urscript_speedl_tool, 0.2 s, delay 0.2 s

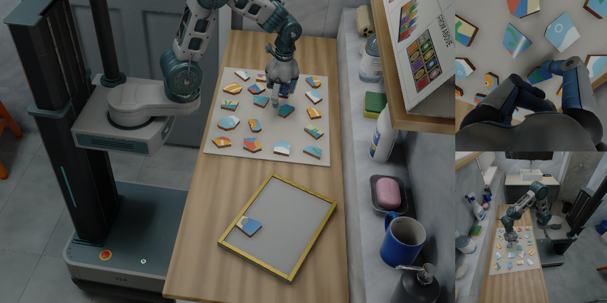R 189 978 1245, -1 100 0, 94 0 -34, 0, tips 0 22 127, 39 0 157, 0 -18 95, -39 0 158. Base. Camera 1047, 1 71 71, 100 -2 0

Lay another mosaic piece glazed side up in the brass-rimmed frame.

speedl(in_tool([0.134, -0.010, 0.024, -0.03, -0.02, -0.09]), a=5)
rq_move(255)
set_thumb([0.000, 0.000, 0.000])
set_index([0.000, 0.000, 0.000])
set_middle([0.000, 0.000, 0.000])
set_ring([0.000, 0.000, 0.000])
set_base([0.000, 0.000, 0.00])
